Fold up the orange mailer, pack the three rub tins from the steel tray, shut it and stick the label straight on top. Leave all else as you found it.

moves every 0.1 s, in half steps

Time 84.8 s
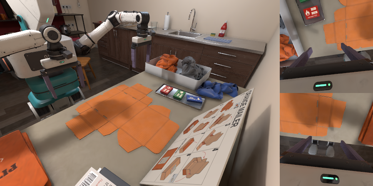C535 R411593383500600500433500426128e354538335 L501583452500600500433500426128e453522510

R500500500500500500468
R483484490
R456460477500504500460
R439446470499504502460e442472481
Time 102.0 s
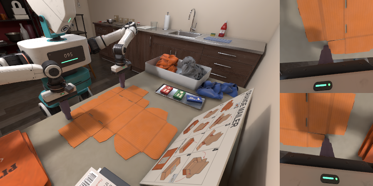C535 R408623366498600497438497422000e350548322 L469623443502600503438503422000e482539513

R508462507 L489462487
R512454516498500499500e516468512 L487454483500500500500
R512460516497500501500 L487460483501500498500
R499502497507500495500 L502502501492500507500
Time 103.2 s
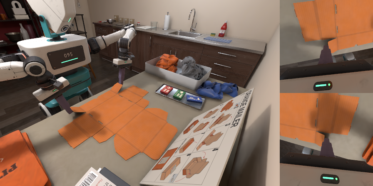C535 R411614370512598516439520423000e337551321 L465614439487598484439480423000e479543525

R535466543505500496500 L466464455494500503500
R537474544506500494500 L464472454495500504500
R536480546508500493500 L464480454493500508500
R537494549508500493500 L461496450491500508500
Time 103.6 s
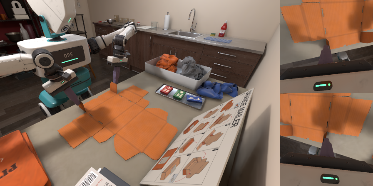C535 R419609380516597520440526424000e346546322 L457609429483597480440474424000e480539517

R540508551509500492500 L460510449489500507500
R538526547513500489500e525512500 L464526454486500508500e508506477
R533538539514500487500 L467538461484500512500e509516484
R523542532512500491500 L474542469487500511500
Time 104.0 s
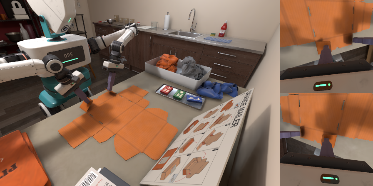C535 R427615390523593529442537427000e353548322 L450615419477593471442463427000e483540511

R518540524508500493500 L482540476492500507500
R511528513505500496500 L489528487
R502506501 L497506498
R493468492496500502500 L507466508504500498500
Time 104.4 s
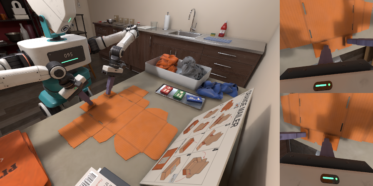C535 R429620392525591532443541428000e354552322 L448620417475592468443460428000e484543509

R488432484491500508500 L514430515508500493500
R485414478485500510500 L519414520513500489500e481452501
R483416470483500513500 L526418524517500487500e480448495
R476444445486500513500 L549446535516500488500e485472510
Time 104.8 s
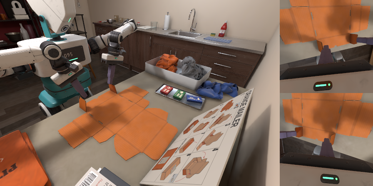C535 R425601385518596521440528425000e355542324 L453601422483596478440472425000e480534510

R469478418487498511500 L573478549515500490500
R467496405488500509500e451504493 L584496555512500491500
R468502403490500510500 L587502554511500493500
R470508403488500509500 L589508550512500491500
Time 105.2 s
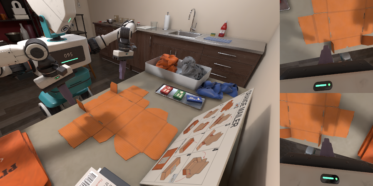C535 R418600365511599514439517423000e345543323 L472600434489598486439482423000e479536517

R475516403488500509500 L591516547513500489500e498510515
R482526402487500511500 L590526540513500489500e501508507
R488534404487500511500 L592534532513500489500e506510497
R495544407487500511500 L590544524513500489500e510512487
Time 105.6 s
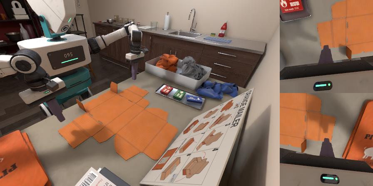C535 R414606344503600505438506421000e340547322 L492606442496600496438494422000e480539519

R500552415488500509500 L581552519510500490500e511512481
R502562439490500506500 L559564513509500492500
R502568464492500502500 L537570507506500494500
R500560484 L517560503
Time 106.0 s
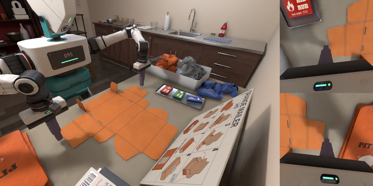C535 R414620332499600499438499421000e341551321 L503620444500600502438501422000e483543515

R500542496 L504540500
R500522500 L500520500
hold
hold
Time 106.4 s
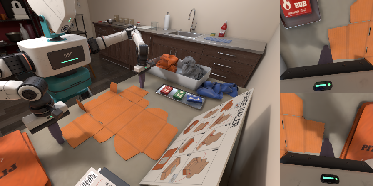C535 R414624332499600498438498421000e341554320 L503624444501600501438502422000e483545515

R508500507500502500500 L499502493
R513500514e517488503 L499502486
R512500511e517490503 L498500487
R506496506 L496498491
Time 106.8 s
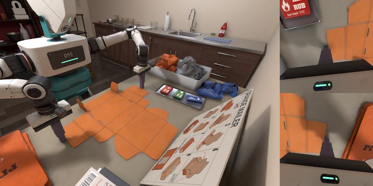C535 R416624334499600498438498422000e343552320 L503624443501600502438502422000e484544513

R504484505 L495486493
R507470508 L496470491
R509460512500500500500 L491460488500502500500
R513458517499500502500 L487458483501502498500
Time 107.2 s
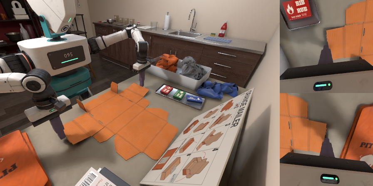C535 R417617334498600497437496422000e344550321 L502618442502600503438504422000e483542512

R518460522 L482460478e496474484
R517472519 L484470479496500502500
R498516496509500492500 L503514502489500507500
R481558473517500487500 L520558525483500513500
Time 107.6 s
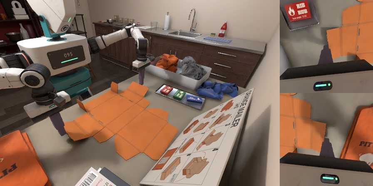C535 R417616335500600500437500422000e345549321 L502617441499600499438499422000e483541512

R484562479518498485500 L514562520482500515500
R496538495515500486500 L502538504484500512500
R508498509514500487500 L492498491485500510500
R515462518513500489500 L485462482487500511500
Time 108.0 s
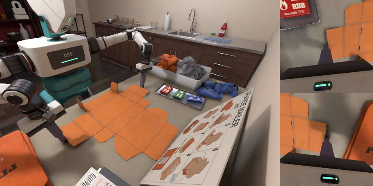C535 R417621334510599512438516423000e335556320 L503621442490599488438484423000e483548520

R518440524512500491500 L482438476488500509500
R523430532509500492500e510474503 L475428467492500507500e495476493
R532426541 L468428459495500504500e497466477
R540428551 L461428450e498462467
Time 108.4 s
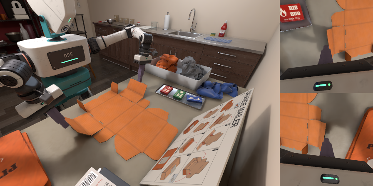C535 R422605341514598517439522424000e337551321 L497606435486597483439478424000e482543518

R549438560 L451436440
R552448566 L446448433
R547464559 L452466443
R538480547 L462478453
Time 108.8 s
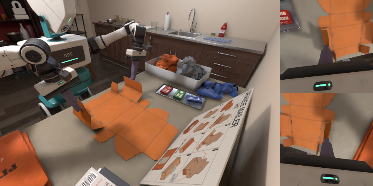C535 R431596353514598517439522424000e351543323 L488596423486598483439478424000e482536508

R534486542 L466486458e496480466
R534488542 L466488458
R537494544e541482517 L464492454
R535498540 L466498458
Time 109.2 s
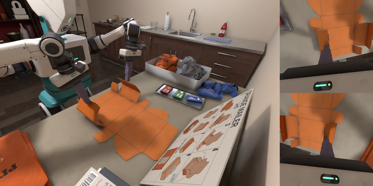C535 R440593364514598517439522424000e360540326 L479593412486598483439478424000e481532500

R507502508 L493504492
R478504474 L524504527
R465504457 L535504543
R464506454 L536506546
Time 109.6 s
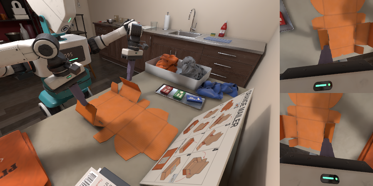C535 R437594359514597517439522424000e356541325 L482594416486597482439477424000e482534503

R466512455 L534512545e500510537
R465518457499500502500 L535518543503500499500
R466522458498500503500 L535522540
R465522457498500503500 L535524543504500498500
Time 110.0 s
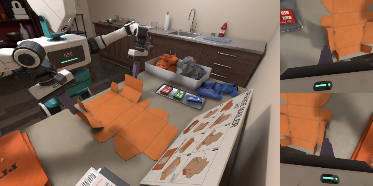C535 R428598348513598517439521424000e348545322 L491598427486598483439478424000e482537510

R457520446496500502500e455512495 L544520555505500496500
R453516434495500504500e456512496 L554516558505500496500
R484510431494500506500e494504499 L567510529506500494500
R527508432492500507500e537492503 L571508488508500493500
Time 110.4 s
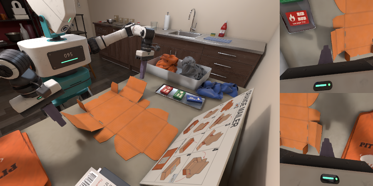C535 R423601334511599513438517423000e341547321 L504601436490599487438483423000e482540515

R559506437492500507500 L572506458508500493500
R574504448492500507500 L566502441508500493500
R576502467490500506500 L549502431509500492500e505488399
R577506491489500507500 L526508425508500491500e497490404
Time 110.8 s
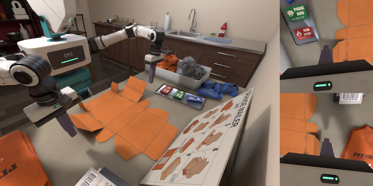C535 R438602325505600507438509422000e358545324 L517602423494600494438492422000e484539495

R567518520487500506500 L494518430509500489500
R554536542487500506500 L470534439510500490500
R531558534490500506500 L473558462507500492500
R514574515494500503500 L488576484506500494500
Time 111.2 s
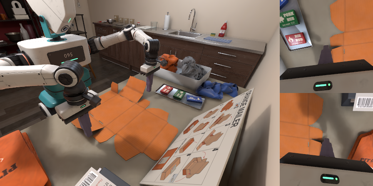C535 R447612331499600499438499422000e373546329 L512612412500600501437501422000e483540481

R504552505 L496552495
R502516501 L498516496
R500500500
R500500500500500500500
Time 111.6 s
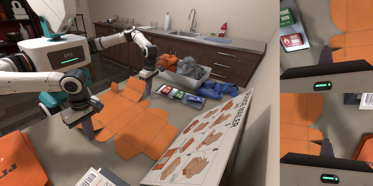C535 R448616331499600499438498422000e373549329 L512616412501600502437502422000e484542480

R500500500
hold
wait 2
R502518501 L501518498
R503536502e503508499 L502536497
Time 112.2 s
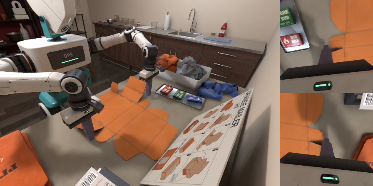C535 R448616331499600499438498422000e374550329 L512617412501600501437502422000e484543480

R503538502500502500500 L503538495
R502528504 L500526496
R505514507 L495514493
R507504508 L493504492500502500500
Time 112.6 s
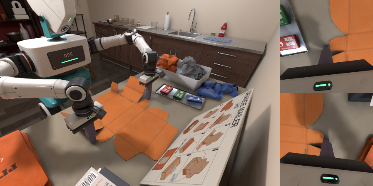C535 R449624332499600499437498422000e375551329 L512624410501600502437502422000e485545479

R507500508 L493500492
R506496506 L493496492
R505478507 L493480492
R507460511 L492460491
